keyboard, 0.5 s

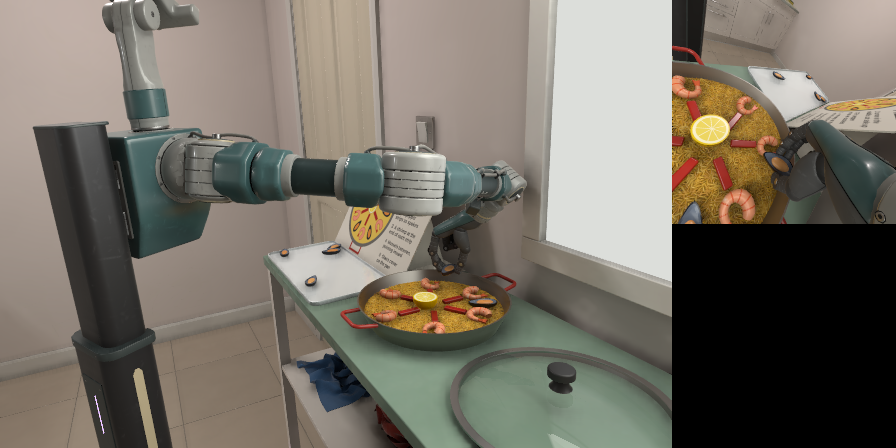R 225 400 1002, -2 100 1, -79 -2 61, 24, tips 15 28 124, 23 66 125, 6 67 125, -10 42 57, -21 41 52. Base. Camera 475, -2 27 96, 100 7 0

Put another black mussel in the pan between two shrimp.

> d8 f2 s5 q1 x14
